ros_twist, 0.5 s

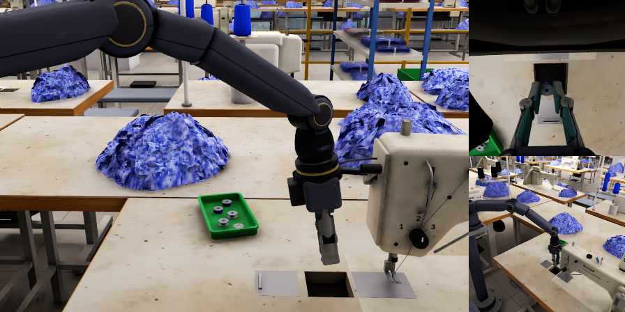R 658 289 58, 17 0 -98, 1 -100 0, 20. Camera 540 -390 462, -4 94 -34, 100 4 -1

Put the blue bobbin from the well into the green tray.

twist: {linear: {x: -0.135, y: 0.158, z: 0.027}, angular: {x: 0.00, y: 0.00, z: 0.21}}
gripper: {position: 0.015}
